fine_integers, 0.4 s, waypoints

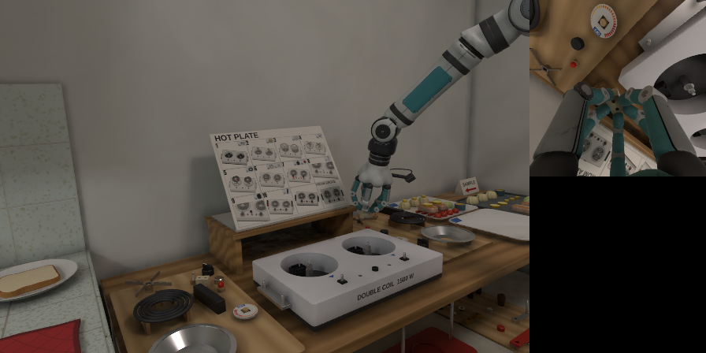R 622 188 143, 27 0 -96, 11 99 3, 25, tips 0 -23 145, 14 -4 141, 10 12 142, -12 18 145, -19 -7 145. Base. Camera -143 982 446, 86 -49 -18, -50 -86 -5
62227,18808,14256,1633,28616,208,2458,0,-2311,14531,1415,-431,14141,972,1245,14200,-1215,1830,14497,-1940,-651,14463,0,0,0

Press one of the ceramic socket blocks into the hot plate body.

57810,27144,13256,-3398,27885,-447,972,0,-1727,14247,1364,-423,14111,921,1178,14186,-1116,830,14097,-1268,-468,14183,-4,13,2
